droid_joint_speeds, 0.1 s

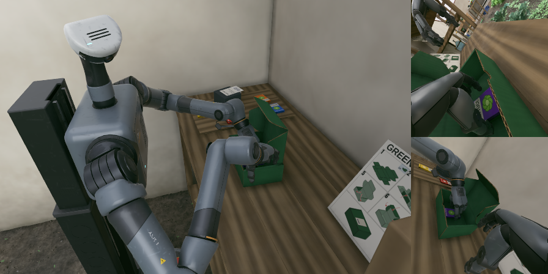R joints 22 47 -26 138 48 -74 18, 485 -71 993, 13 13 -98, 69 70 18, 78, tips 17 -1 124, 28 94 125, 6 94 125, -17 95 121. L joints 20 55 -32 119 67 -57 -41, 534 144 859, 31 2 -95, -15 99 -3, 50, tips 16 -1 124, 28 -92 125, 6 -44 74, -13 -40 66. Torso joints 636. Base. Camera 249 -738 1613, 8 82 -57, 99 -15 -6

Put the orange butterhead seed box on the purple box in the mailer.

[0.00, 0.00, 0.00, 0.00, 0.00, 0.00, 0.00, 0.19, 0.000, 0.000, 0.000, 0.000, 0.000, 0.000, 0.000, 0.000, 0.000, 0.000, 0.000, 0.000, 0.20, 0.22, 0.31, 0.31, 0.32, -0.34, 0.27, 0.48, 0.000, 0.000, 0.000, 0.000, 0.000, 0.000, 0.000, 0.000, 0.000, 0.000, 0.000, 0.000, 0.001, 0.000, 0.000, 0.00]
